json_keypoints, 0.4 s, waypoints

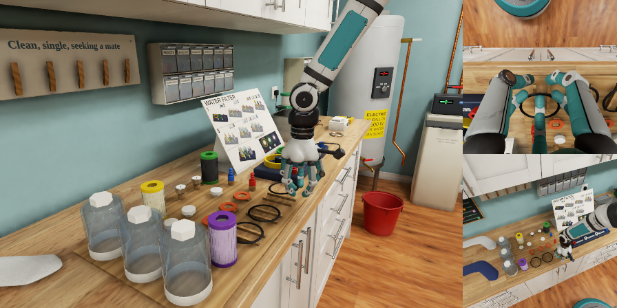R 529 264 61, 0 0 -100, 68 73 0, 32, tips 0 -29 147, 28 -9 147, 20 22 146, -8 11 147, -26 -12 146. Base. Camera 168 903 416, 66 -68 -33, -72 -69 -3
{"arm": {"points": [528.1, 264.0, 181.1, 510.7, 244.7, 61.1, 546.4, 282.8, 61.1], "thumb": [0.0, -29.4, 147.0], "index": [27.7, -9.1, 146.7], "middle": [19.8, 21.7, 146.5], "ring": [-7.9, 11.0, 146.5], "little": [-26.4, -12.3, 146.2]}, "base": [0.0, 0.0, 0.000]}

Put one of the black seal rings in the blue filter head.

{"arm": {"points": [555.0, 204.9, 235.3, 542.4, 190.7, 115.4, 568.1, 218.5, 115.3], "thumb": [0.0, -29.8, 147.2], "index": [28.0, -9.3, 146.9], "middle": [17.8, 24.4, 146.9], "ring": [-2.9, 3.8, 141.6], "little": [-28.0, -9.3, 146.9]}}
